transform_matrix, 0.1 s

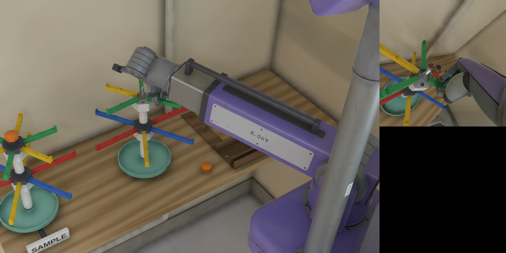R 621 145 278, -1 -2 -100, 52 -85 1, 7, tips 15 35 122, 24 56 121, 6 58 122, -8 29 64, -17 31 56. Base. Camera -457 808 1297, 61 -44 -66, -56 -83 3
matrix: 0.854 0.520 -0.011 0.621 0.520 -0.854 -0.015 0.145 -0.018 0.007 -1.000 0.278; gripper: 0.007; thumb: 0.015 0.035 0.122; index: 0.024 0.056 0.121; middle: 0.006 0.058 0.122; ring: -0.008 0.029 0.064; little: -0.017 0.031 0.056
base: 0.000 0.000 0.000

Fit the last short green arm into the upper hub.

matrix: 0.721 0.692 -0.008 0.628 0.692 -0.721 -0.018 0.137 -0.019 0.007 -1.000 0.278; gripper: 0.000; thumb: 0.018 0.057 0.112; index: 0.022 0.045 0.118; middle: 0.006 0.049 0.117; little: -0.016 0.031 0.057
